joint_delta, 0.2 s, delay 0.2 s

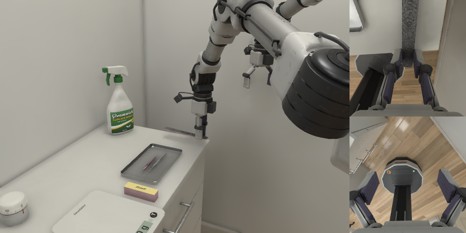R joints 125 -17 68 11 -56 8, 661 -98 199, 0 0 -100, 0 -100 0, 96. L joints 112 -12 74 7 -38 44, 643 146 52, 0 0 -100, 62 -78 0, 19. Torso joints 676. Camera -212 604 511, 85 -36 -38, -38 -93 1

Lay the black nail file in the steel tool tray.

L560587652455588150496
